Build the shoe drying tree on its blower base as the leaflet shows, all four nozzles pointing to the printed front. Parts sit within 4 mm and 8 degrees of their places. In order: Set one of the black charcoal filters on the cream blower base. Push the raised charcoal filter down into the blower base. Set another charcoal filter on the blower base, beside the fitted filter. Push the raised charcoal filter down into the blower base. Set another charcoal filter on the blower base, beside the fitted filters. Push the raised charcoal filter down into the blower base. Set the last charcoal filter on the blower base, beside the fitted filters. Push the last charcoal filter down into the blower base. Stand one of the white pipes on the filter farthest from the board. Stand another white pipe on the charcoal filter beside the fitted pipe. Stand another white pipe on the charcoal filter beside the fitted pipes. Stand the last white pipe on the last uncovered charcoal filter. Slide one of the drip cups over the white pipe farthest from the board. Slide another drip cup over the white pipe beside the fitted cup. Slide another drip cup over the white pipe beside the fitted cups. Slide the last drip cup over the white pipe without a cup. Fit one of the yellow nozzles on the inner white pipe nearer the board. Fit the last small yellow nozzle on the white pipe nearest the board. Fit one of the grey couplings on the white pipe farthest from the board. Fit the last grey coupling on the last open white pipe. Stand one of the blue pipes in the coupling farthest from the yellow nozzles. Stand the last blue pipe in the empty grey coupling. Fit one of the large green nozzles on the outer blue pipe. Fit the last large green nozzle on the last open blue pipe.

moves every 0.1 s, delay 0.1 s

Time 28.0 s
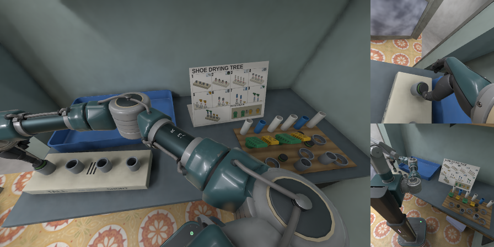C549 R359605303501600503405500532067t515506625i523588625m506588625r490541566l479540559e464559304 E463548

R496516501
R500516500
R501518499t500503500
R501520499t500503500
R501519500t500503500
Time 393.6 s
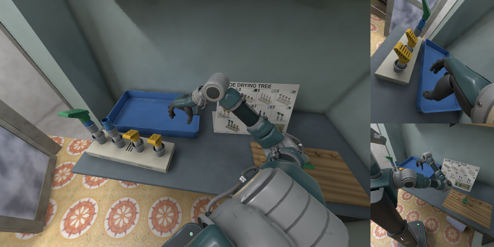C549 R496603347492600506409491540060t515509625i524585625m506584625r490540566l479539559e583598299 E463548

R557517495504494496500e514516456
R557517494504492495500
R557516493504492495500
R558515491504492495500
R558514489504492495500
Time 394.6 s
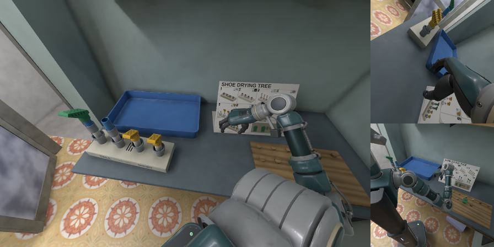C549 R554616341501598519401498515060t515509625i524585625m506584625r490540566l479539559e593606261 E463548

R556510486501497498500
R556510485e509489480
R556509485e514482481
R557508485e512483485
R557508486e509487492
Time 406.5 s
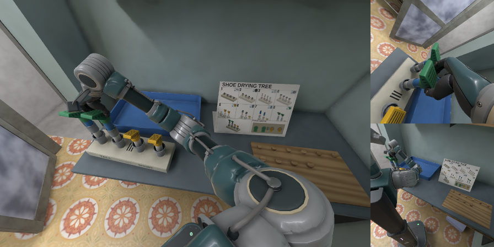C549 R415590342504598519402500521041t515517624i523573625m506573624r490543556l478542550e500592321 E463548

R500515500t502530492m500488497
R500510500
R500504498
R500502497
R500502498
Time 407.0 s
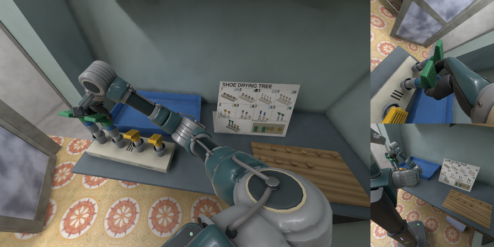C549 R415595342505598519402501521041t514517624i524573625m507574625r490543556l478542550e501594320 E463548

hold
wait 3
R499501499
R499501499500501500500
R498501499
R498500499500501499500
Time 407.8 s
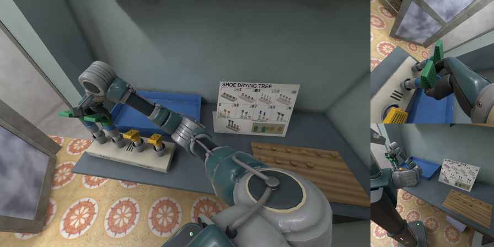C549 R415595342505598519402501521041t514517624i524573625m507574625r490543556l478542550e501594320 E463548

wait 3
Rt503523495i499489498m500490497
Rt501508499i500496499m500496499
Rt500499500i500501500m500501500
Rt500499500i500501500m500501500
Rt500499500i500502500m500502500
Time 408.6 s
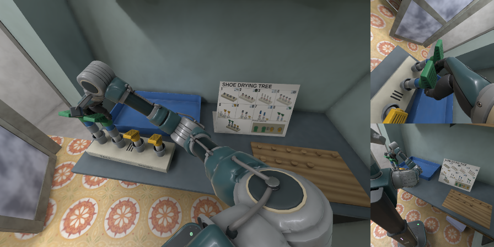C549 R414595342506598519402502522045t514515624i524575625m507575625r490543556l478542550e500594320 E463548

Rt500498500i500502500m500502500
Rt500495500i500506500m500506500r500499501l500499501
Rt500491499i500511500m500511500r500500503l501497503
Rt501491500i500511500m500511500r500498506l500499504
Rt501494500r500499503l501498504
Rt501498500r501497504l501499505
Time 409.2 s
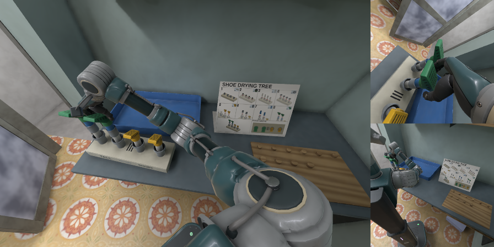C549 R415595342506598519402502522066t515506624i524587625m507587625r490542561l478540554e500594320 E463548

Rr501498504
Rl500501503
Rr500500502l500500502
hold
Rr499501501
R500498498
R500488498
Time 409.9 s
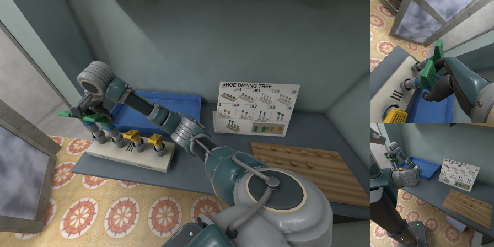C549 R415595342506598519402502522068t515505624i524588625m507589625r490540565l479539559e500594320 E463548

R500476498
R500464499
R502459499e493472511
R513458500499500502500e506474515
R528465503498500504500e519484515
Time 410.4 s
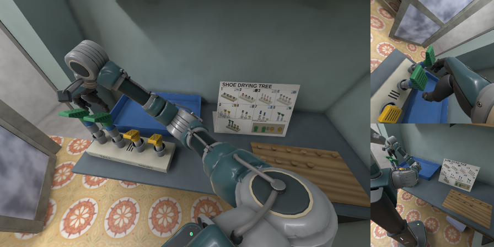C549 R416578342505598518402501522068t515505624i524588625m507589625r490540566l478539559e498583324 E463548

R543480506497500506500
R550494507496500508500
R554503507495500509500
R553504508495499509500
R550504507496499508500
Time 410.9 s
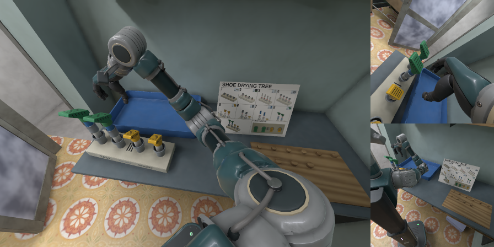C549 R437574345492599512403490522068t515505624i524588625m507589625r490540566l478539559e514588327 E463548

R546504506496499508500
R541504505496500506500
R535504505497500505500
R527503504
R521502502499500501500
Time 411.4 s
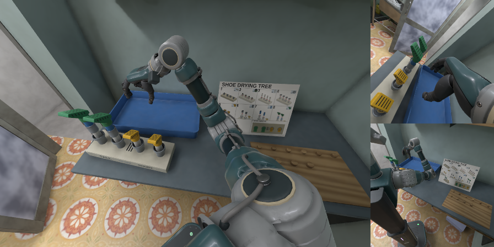C549 R459576349480598507405479522068t515505624i524588625m507589625r490540566l478539559e537598323 E463548

R512500500
R504500499500500500500
hold
hold
hold
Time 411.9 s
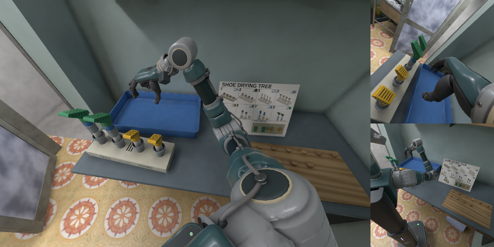C549 R462576350480598506405479522068t515505624i524588625m507589625r490540566l478539559e539598323 E463548

hold
hold
R500499498
hold
hold
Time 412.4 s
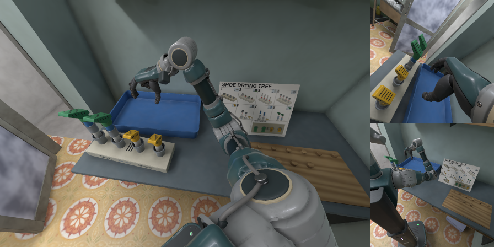C549 R462576349480598506405479522068t515505624i524588625m507589625r490540566l478539559e539598323 E463548

hold
hold
hold
hold
hold
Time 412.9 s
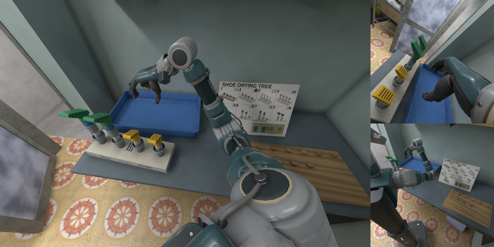C549 R462576349480598506405479522068t515505624i524588625m507589625r490540566l478539559e539598323 E463548

done
